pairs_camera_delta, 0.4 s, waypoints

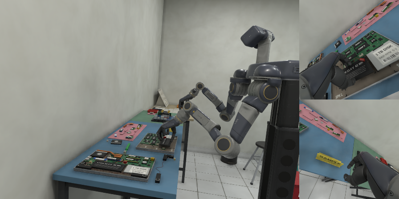R 270 88 1628, -7 99 10, -93 -10 36, 9, tips 15 29 124, 15 64 125, 7 43 74, -10 40 66, -22 39 59. L 100 236 1203, -10 98 14, 98 13 -17, 44, tips 13 -19 124, 24 -76 125, 7 -80 125, -10 -43 56, -22 -42 51. Base. Camera 404, 7 -99 -11

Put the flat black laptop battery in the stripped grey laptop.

R: position x=+0 y=+0 z=+0 grip=+1 thumb thumb_x=+0 thumb_y=+0 thumb_z=+0 index index_x=+0 index_y=+0 index_z=+0 middle middle_x=+0 middle_y=-1 middle_z=-1 ring ring_x=+0 ring_y=+0 ring_z=+0 little little_x=+0 little_y=+0 little_z=-1 | L: position x=-1 y=+11 z=-1 rotation rx=+0.2 ry=-1.8 rz=-0.4 grip=-15 thumb thumb_x=+4 thumb_y=-28 thumb_z=-7 index index_x=-1 index_y=+12 index_z=-2 middle middle_x=+0 middle_y=+13 middle_z=-4 ring ring_x=+0 ring_y=+0 ring_z=+0 little little_x=+0 little_y=+0 little_z=+0 | base forward=+0 left=+0 turn_left=+0.0
